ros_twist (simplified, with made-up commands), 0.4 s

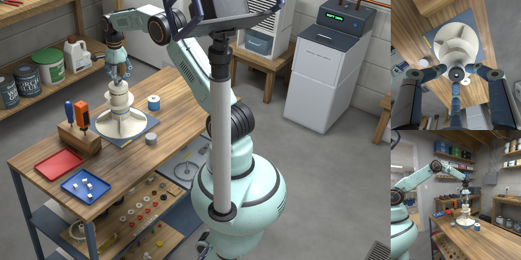R 567 -252 1026, 0 0 -100, 35 -94 0, 41, tips 0 -28 146, 25 15 146, -25 14 146. Base. Camera -331 1098 2045, 29 -72 -63, -92 -40 3

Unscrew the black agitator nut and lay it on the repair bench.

twist: {linear: {x: 0.000, y: 0.000, z: 0.000}, angular: {x: 0.00, y: 0.00, z: -2.09}}
gripper: {position: 0.036}
thumb: {thumb_x: 0.000, thumb_y: 0.009, thumb_z: 0.000}
index: {index_x: -0.010, index_y: -0.005, index_z: 0.000}
middle: {middle_x: 0.006, middle_y: -0.004, middle_z: 0.000}
cmd_vel: {linear: {x: 0.000, y: 0.000}, angular: {z: 0.000}}
